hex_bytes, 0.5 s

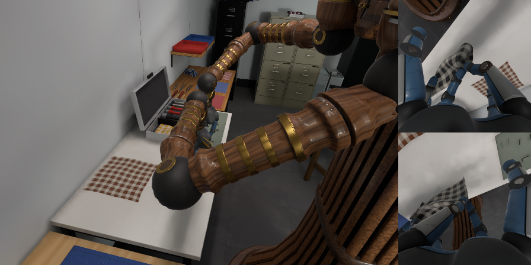R 52 641 974, -1 100 0, 99 1 10, 0, tips 0 -3 181, 115 0 177, -2 15 183, -115 0 177. L 12 644 784, -1 100 0, -21 0 -98, 0, tips 0 10 178, 116 0 177, 0 -9 178, -115 0 177. Base. Camera 1640, 3 53 85, 100 -6 0

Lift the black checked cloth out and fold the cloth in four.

8047FB7F9800800800FFF8008008008008008008008008008008008008058047FC800800800FFF800800800800800800800800800800800800800800800
